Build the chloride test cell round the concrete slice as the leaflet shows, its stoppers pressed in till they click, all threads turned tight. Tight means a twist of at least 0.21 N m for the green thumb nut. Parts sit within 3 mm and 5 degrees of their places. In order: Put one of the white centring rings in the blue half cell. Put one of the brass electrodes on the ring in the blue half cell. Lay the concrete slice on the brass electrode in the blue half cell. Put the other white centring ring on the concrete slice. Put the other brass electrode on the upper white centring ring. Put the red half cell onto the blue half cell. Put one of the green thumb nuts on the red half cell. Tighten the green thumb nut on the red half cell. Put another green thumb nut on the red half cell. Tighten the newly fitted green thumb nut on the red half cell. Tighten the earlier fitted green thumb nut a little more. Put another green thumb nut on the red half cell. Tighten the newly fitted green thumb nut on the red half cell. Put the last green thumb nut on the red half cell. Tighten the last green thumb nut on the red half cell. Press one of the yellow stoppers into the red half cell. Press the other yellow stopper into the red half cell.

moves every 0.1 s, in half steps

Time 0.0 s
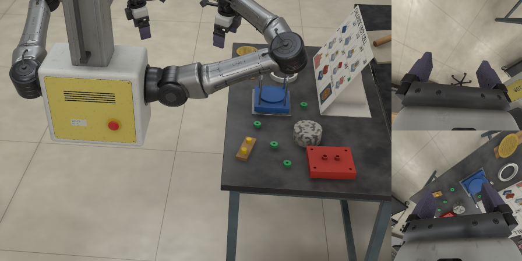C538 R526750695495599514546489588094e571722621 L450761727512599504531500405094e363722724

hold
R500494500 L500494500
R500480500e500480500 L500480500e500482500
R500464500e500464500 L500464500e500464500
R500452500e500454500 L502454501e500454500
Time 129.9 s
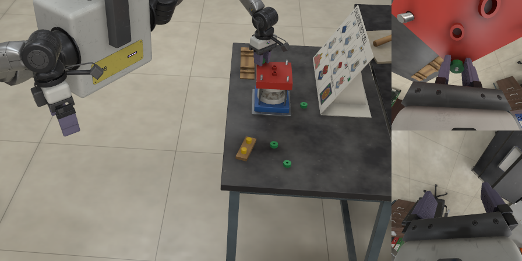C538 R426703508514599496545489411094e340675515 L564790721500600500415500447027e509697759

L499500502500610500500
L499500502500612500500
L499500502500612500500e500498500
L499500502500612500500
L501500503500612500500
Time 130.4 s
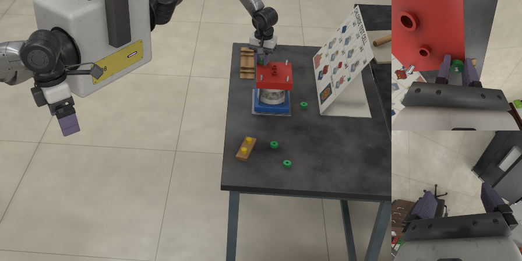C538 R426703508514599496545489411094e340675515 L563790721500600500412500547027e509696759

L501500503500610500500e500498500
L501500503500610500500
L501500503500612500500
L501500503500612500500e501500498
L501500503500610500500
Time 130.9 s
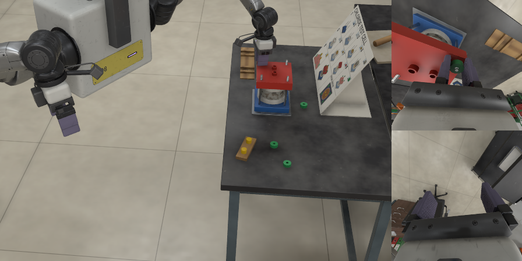C538 R426703508514599496545489411094e340675515 L563790721500600500486500599027e509695758

L501500503500602500500
L502500501500586500500e499500502
L502500501500550500500
L500500500500518500500
hold
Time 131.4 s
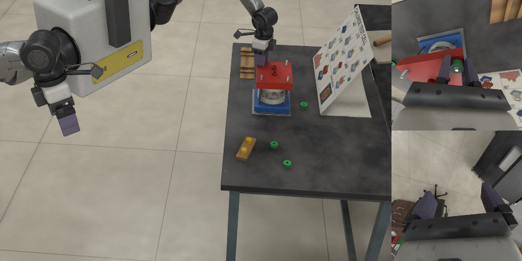C538 R426703509514599496545489411094e340675515 L563790721500600500546500589027e509696758

hold
L500500500500500500510
L500500500500500500507
hold
hold
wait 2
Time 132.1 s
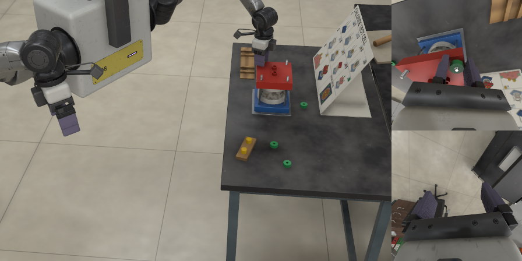C538 R426703509514599496545490411094e340675515 L563790721500600500546500589034e509696758

L500500500500496500500
L500500500500474500500
L500500500500448500500
L500500500500422500500
L502500501500402500500e496504502
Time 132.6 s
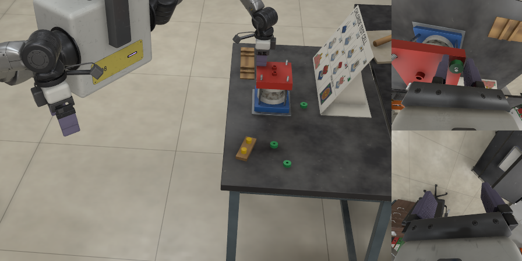C538 R426703509514599496545489411094e340675515 L563790721500600500502500600034e509695758

L502500501500394500500
L500500500500392500500
L498500499500390500500e496504502
L500500500500390500500
L500500500500392500500
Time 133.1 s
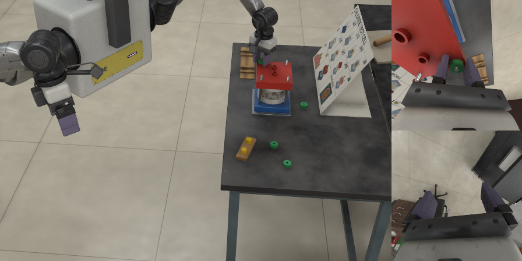C538 R426703508514599496545489411094e340675515 L563790721500600500416500554034e509696759

L500500500500392500500e496504502
L500500500500392500500
L500500500500392500500
L500500500500392500500e496502502
L500500500500390500500
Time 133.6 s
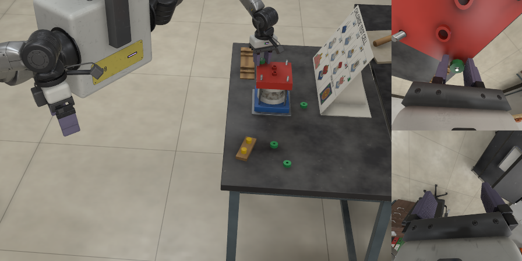C538 R426703509514599496545489411094e340675515 L564790721500600500410500457034e508697759

L500500500500390500500
L500500500500392500500e496504502
L500500500500392500500
L500500500500392500500
L500500500502392501500e496504502
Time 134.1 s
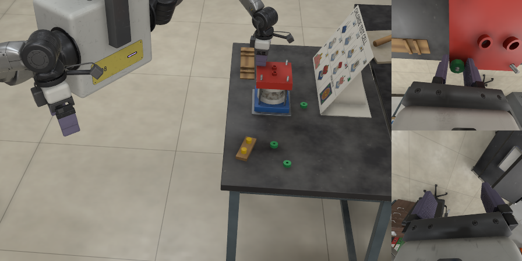C538 R426703509514599496545490411094e340675515 L563790721500600500490500401034e508697759

L500500500500390500500
L498500499500390500500
L500500500500392500500e496504502
L500500500502392501500
L500500500500394500500
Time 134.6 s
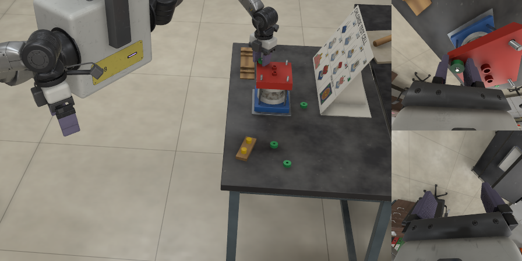C538 R426703509514599496545489411094e340675515 L563790721500600500580500439034e507699759

L500500500500412500500e496504502
L500500500500434500500
L500500500500464500500
L500500500500488500500
hold
